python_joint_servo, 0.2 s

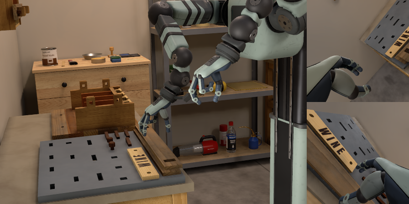R joints 96 -3 52 97 64 33 22, 472 -15 86, -1 0 -100, 99 -16 -1, 72, tips 13 -3 104, 20 82 106, 5 82 105, -8 34 56. L joints 153 22 -25 119 -19 1 -40, 473 348 269, 0 0 -100, -98 19 0, 35, tips 13 -16 104, 20 -63 105, 5 -63 105, -8 -34 55. Torso joints 829. Base. Camera 1040 1363 540, -37 -90 -23, -92 39 -5
right.servo_j([1.674, -0.060, 0.901, 1.698, 1.115, 0.584, 0.383])
right.gripper.move(0.072)
right.move_thumb(0.013, -0.003, 0.104)
right.move_index(0.020, 0.082, 0.106)
right.move_middle(0.005, 0.082, 0.105)
right.move_ring(-0.008, 0.034, 0.056)
left.servo_j([2.664, 0.381, -0.438, 2.079, -0.333, 0.021, -0.701])
left.gripper.move(0.035)
left.move_thumb(0.013, -0.016, 0.104)
left.move_index(0.020, -0.063, 0.105)
left.move_middle(0.005, -0.063, 0.105)
left.move_ring(-0.008, -0.034, 0.055)
torso.move(0.829)
base.move(0.000, 0.000, 0.000)

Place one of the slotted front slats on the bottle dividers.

right.servo_j([1.651, -0.061, 0.879, 1.683, 1.094, 0.604, 0.377])
right.move_thumb(0.013, -0.002, 0.104)
right.move_index(0.020, 0.081, 0.105)
right.move_middle(0.005, 0.081, 0.105)
left.gripper.move(0.034)
left.move_index(0.020, -0.062, 0.105)
